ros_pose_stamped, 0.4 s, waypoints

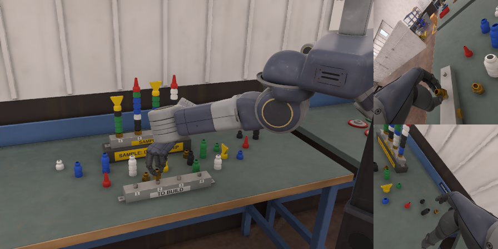R 408 -419 1106, 0 0 -100, 100 0 0, 96, tips 15 -12 123, 24 105 124, 6 106 125, -10 40 66, -21 39 60. L 521 187 942, -7 10 -99, -9 -99 -10, 13, tips 16 -30 124, 24 -58 125, 6 -58 125, -10 -43 56, -22 -42 51. Base. Camera -221 866 1555, 61 -68 -40, -74 -67 2
right_pose: {position: {x: 0.4077, y: -0.4186, z: 1.1062}, orientation: {x: -0.707, y: -0.707, z: 0.000, w: 0.002}}
right_gripper: {position: 0.0960}
right_thumb: {thumb_x: 0.0151, thumb_y: -0.0123, thumb_z: 0.1230}
right_index: {index_x: 0.0239, index_y: 0.1054, index_z: 0.1244}
right_middle: {middle_x: 0.0059, middle_y: 0.1063, middle_z: 0.1253}
right_ring: {ring_x: -0.0099, ring_y: 0.0401, ring_z: 0.0661}
right_little: {little_x: -0.0212, little_y: 0.0388, little_z: 0.0598}
left_pose: {position: {x: 0.5207, y: 0.1867, z: 0.9423}, orientation: {x: -0.997, y: 0.042, z: 0.038, w: 0.051}}
left_gripper: {position: 0.0135}
left_thumb: {thumb_x: 0.0155, thumb_y: -0.0299, thumb_z: 0.1241}
left_index: {index_x: 0.0241, index_y: -0.0584, index_z: 0.1251}
left_middle: {middle_x: 0.0064, middle_y: -0.0583, middle_z: 0.1254}
left_ring: {ring_x: -0.0103, ring_y: -0.0427, ring_z: 0.0558}
left_little: {little_x: -0.0219, little_y: -0.0419, little_z: 0.0507}
base: {forward: 0.0000, left: 0.0000, turn_left: 0.000}

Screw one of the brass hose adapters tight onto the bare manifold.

right_pose: {position: {x: 0.4077, y: -0.4184, z: 1.1062}, orientation: {x: -0.707, y: -0.707, z: 0.000, w: 0.001}}
right_thumb: {thumb_x: 0.0149, thumb_y: -0.0120, thumb_z: 0.1231}
right_index: {index_x: 0.0235, index_y: 0.1055, index_z: 0.1243}
right_middle: {middle_x: 0.0054, middle_y: 0.1063, middle_z: 0.1253}
right_ring: {ring_x: -0.0100, ring_y: 0.0402, ring_z: 0.0658}
right_little: {little_x: -0.0212, little_y: 0.0390, little_z: 0.0598}
left_pose: {position: {x: 0.5205, y: 0.1876, z: 0.9408}, orientation: {x: -0.997, y: 0.042, z: 0.038, w: 0.051}}
left_gripper: {position: 0.0002}
left_thumb: {thumb_x: 0.0175, thumb_y: -0.0469, thumb_z: 0.1191}
left_index: {index_x: 0.0221, index_y: -0.0494, index_z: 0.1221}
left_middle: {middle_x: 0.0054, middle_y: -0.0473, middle_z: 0.1204}
left_ring: {ring_x: -0.0105, ring_y: -0.0430, ring_z: 0.0558}
left_little: {little_x: -0.0215, little_y: -0.0419, little_z: 0.0506}
